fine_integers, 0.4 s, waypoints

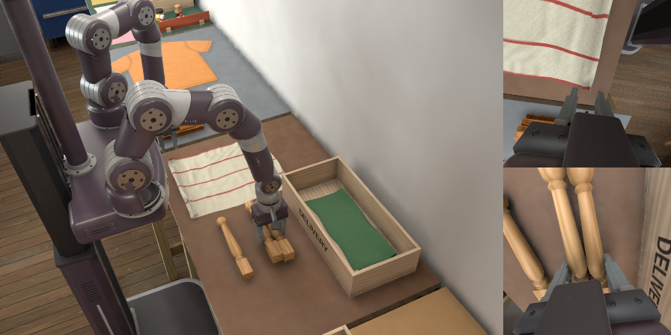R 397 -208 840, 1 0 -100, 100 0 1, 61. L 212 276 886, 0 0 -100, -100 0 0, 35. Base. Camera 67 -1070 1923, 24 71 -66, 93 -37 -6
39662,-20814,83980,22150,22182,44,6050,21221,27573,88604,22225,-22163,31,3458,0,0,0

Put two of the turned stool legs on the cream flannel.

38561,-6255,86065,22146,22217,39,2076,21188,27645,88591,22241,-22164,43,3458,3,0,0
